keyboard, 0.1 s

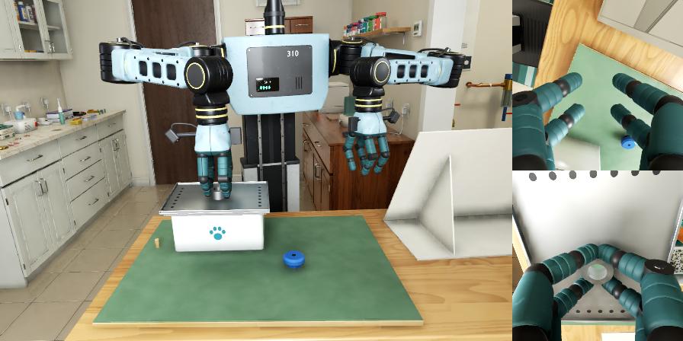R -87 242 669, 0 100 -1, 4 1 100, 0, tips 19 -6 128, 19 7 128, -19 11 130, -19 -11 130. L 251 256 827, -1 100 -1, 39 -1 -92, 28, tips 18 22 131, 19 -23 131, -19 -22 131, -19 22 131. Base. Camera 416, -1 29 96, 100 4 0

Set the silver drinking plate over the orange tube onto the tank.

R> a2 r2 w22 L> x1
